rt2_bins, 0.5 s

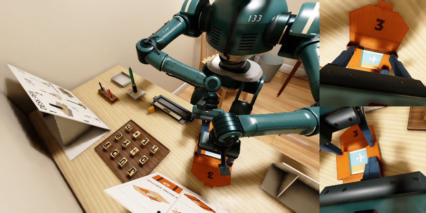R 462 77 35, 60 23 -76, 28 -96 -8, 0. L 501 139 32, -14 -3 -99, 28 -96 -1, 92. Base. Camera 803 174 570, -52 -46 -72, -60 79 -8

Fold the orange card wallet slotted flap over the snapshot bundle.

0 85 126 137 108 175 124 154 128 128 129 128 128 128 41 128 128 128
